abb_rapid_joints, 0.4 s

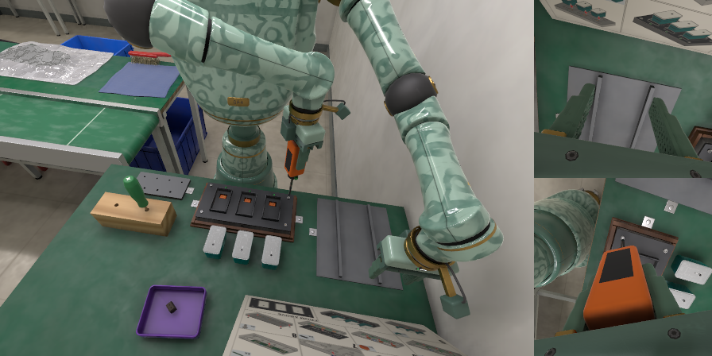R joints 91 -19 -110 82 -114 84 -36, 306 158 209, 2 0 -100, 92 39 2, 42. L joints 56 28 -42 50 83 -108 36, 563 348 140, -2 0 -100, -14 -99 0, 60. Torso joints 450. Base. Camera 736 70 636, -64 3 -76, -2 100 5
T_ROB_R: MoveAbsJ [91.2,-18.6,-109.8,82.3,-114.2,83.8,-35.5], vmax, fine, tool0;
T_ROB_R: g_MoveTo 41.8;
T_ROB_L: MoveAbsJ [55.9,28.1,-42.2,50.4,83.2,-108.3,35.7], vmax, fine, tool0;
T_ROB_L: g_MoveTo 59.5;
Set_torso [449.6];
Set_base [0.0,0.0,0.0];

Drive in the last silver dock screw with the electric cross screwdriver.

T_ROB_R: MoveAbsJ [94.2,-8.6,-108.2,97.1,-116.5,85.3,-30.8], vmax, fine, tool0;
T_ROB_R: g_MoveTo 32.1;
T_ROB_L: MoveAbsJ [55.8,28.0,-42.2,50.2,83.0,-108.1,35.5], vmax, fine, tool0;
Set_torso [451.0];
Set_base [-0.1,0.0,0.0];
